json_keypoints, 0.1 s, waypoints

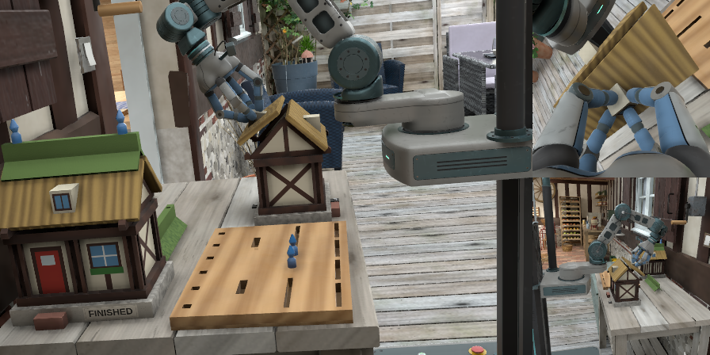R 470 2 244, -57 2 -82, 82 -1 -57, 19, tips 0 -20 155, 24 0 157, 0 18 154, -25 0 157. Base. Camera 337 1417 460, 8 -96 -25, -99 -5 -10
{"arm": {"points": [537.9, -0.2, 342.3, 453.5, 1.9, 254.8, 485.5, 1.3, 232.6], "thumb": [0.0, -19.9, 154.9], "index": [24.3, 0.0, 157.1], "middle": [0.0, 18.0, 153.8], "ring": [-24.9, 0.0, 157.0]}, "base": [0.0, 0.0, 0.000]}

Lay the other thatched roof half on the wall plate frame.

{"arm": {"points": [538.6, 0.3, 343.0, 460.0, 1.8, 251.4, 480.6, 1.4, 237.2], "thumb": [0.0, -16.0, 153.5], "index": [1.4, 0.0, 145.2], "middle": [-1.0, 8.1, 149.5], "ring": [0.1, 0.0, 143.0]}, "base": [0.1, 0.0, 0.000]}
